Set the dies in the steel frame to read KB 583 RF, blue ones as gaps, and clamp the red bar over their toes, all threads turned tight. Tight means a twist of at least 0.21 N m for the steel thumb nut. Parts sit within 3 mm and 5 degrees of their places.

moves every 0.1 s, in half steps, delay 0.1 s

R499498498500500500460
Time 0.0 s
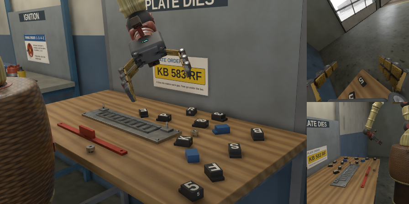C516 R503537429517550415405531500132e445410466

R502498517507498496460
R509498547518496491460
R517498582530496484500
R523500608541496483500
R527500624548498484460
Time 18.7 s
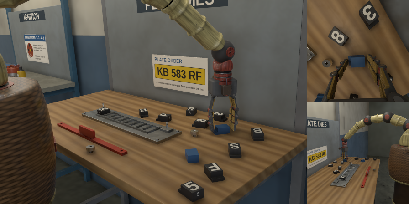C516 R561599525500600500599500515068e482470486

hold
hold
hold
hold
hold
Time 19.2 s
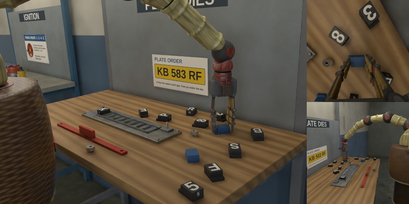C516 R561599525500600500599500515047e482471486

R498470496500496500500
R493440499500486500500
R471418513502456499500
R439424526500426500500
R413446537500408500500
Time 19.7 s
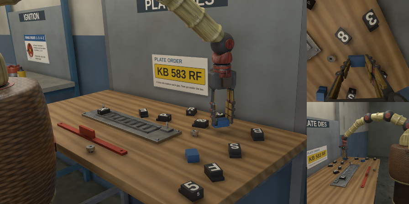C516 R559591526500600501596500528047e480462486

R404468545500404500500
R396488547499404503500
R398494547499406503500
R397496546501406502500
R397496546501404502500
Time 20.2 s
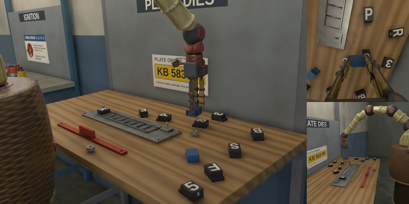C516 R535584538500600500544500590047e468446493

R395496545501404502500
R396494547501404502500
R396496547501406502500
R398496547501406502500
R398496547501404502500
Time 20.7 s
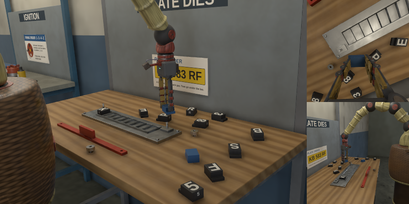C516 R509583551500600500462500593047e454438501

R398494547501404502500
R397496546501404502500
R397496546500406500500
R398494547500406500500
R396496547501404502500
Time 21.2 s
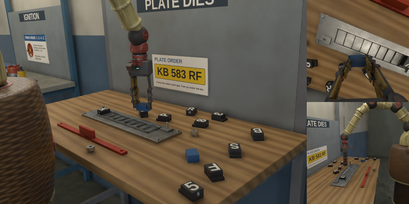C516 R483584564500600500406500533047e441434509

R396496547501404502500
R399498545501406502500
R414502539501418502500
R432510530501432502500
R458516518501452502500
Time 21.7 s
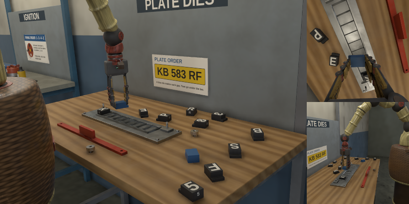C516 R459584575501600500408501460047e426433517

R478516510501470502500
R492510502501484502500
hold
hold
R498496496
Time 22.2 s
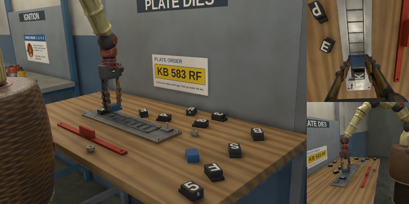C516 R452588579500600500426500433047e424436520

hold
hold
hold
hold
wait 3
R498502496502498499500
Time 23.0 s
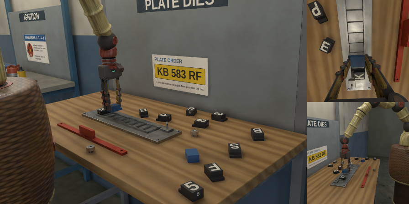C516 R451588579500600500426500433047e424436520

R497508495
R497520495
R498526496
R498528496
R499522498
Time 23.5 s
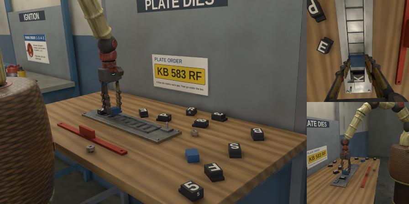C516 R451592579500600500427500432047e424439521

R498516496
R498510496
R499504498
hold
hold
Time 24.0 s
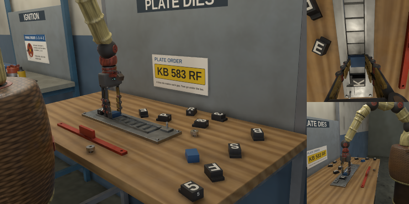C516 R451597579500600501426501432047e425442522

R498502496498500501512
hold
hold
hold
R498500496
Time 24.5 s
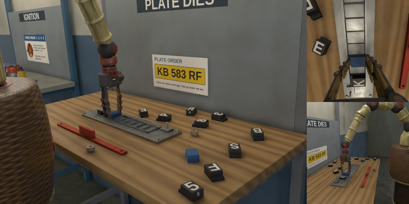C516 R451597579500600501426501432053e425442523

hold
R499482494
R500454491500504500500
R513436468500514500500
R529442428500526500500
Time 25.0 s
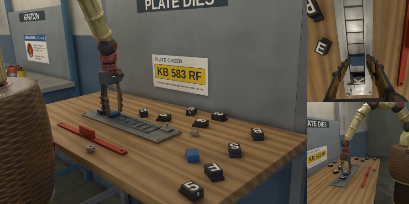C516 R452592578500600500425501434059e424439521

R544464391498534501511
R551482380500538500500
R553494379500538500500
R551498380498538501500
R551498382498538501500
